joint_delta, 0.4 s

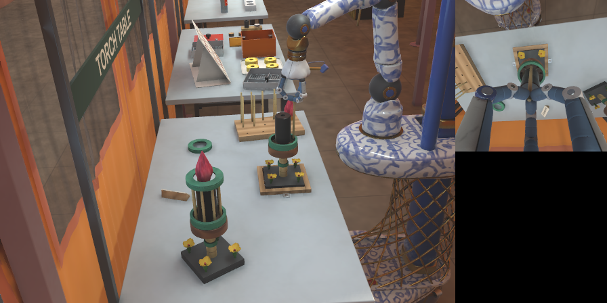R joints -1 1 22 105 -3 73 -29, 405 136 320, 4 -3 -100, 59 81 -1, 3, tips 0 -12 132, 7 4 132, -8 4 132. Torso joints 529. Base. Camera 618 1648 985, 1 -87 -49, -100 2 -6

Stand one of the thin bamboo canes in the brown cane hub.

R498506500530497464505497t500504497i494497496m504495496
